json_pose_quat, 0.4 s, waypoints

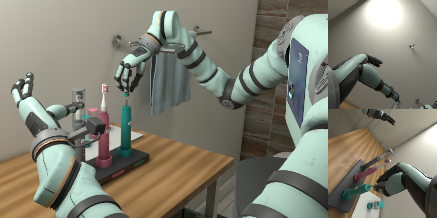R 469 -271 215, 19 0 -98, 59 80 12, 7, tips 13 28 104, 18 46 106, 3 49 105. L 508 91 293, 4 -98 17, -89 -11 -44, 81, tips 13 10 103, 18 -89 104, 3 -89 105. Camera 212 715 482, 15 -94 -30, -98 -17 5
{"right": {"position": [0.469, -0.271, 0.215], "rotation": [0.089, 0.318, 0.943, 0.032], "gripper": 0.007, "thumb": [0.013, 0.028, 0.104], "index": [0.018, 0.046, 0.106], "middle": [0.003, 0.049, 0.105]}, "left": {"position": [0.508, 0.091, 0.293], "rotation": [0.391, 0.351, -0.540, 0.658], "gripper": 0.081, "thumb": [0.013, 0.010, 0.103], "index": [0.018, -0.089, 0.104], "middle": [0.003, -0.089, 0.105]}}

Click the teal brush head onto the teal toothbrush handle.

{"right": {"position": [0.468, -0.267, 0.214], "rotation": [0.089, 0.311, 0.946, 0.031], "gripper": 0.000, "thumb": [0.013, 0.035, 0.103], "index": [0.017, 0.041, 0.104], "middle": [0.003, 0.048, 0.105]}}
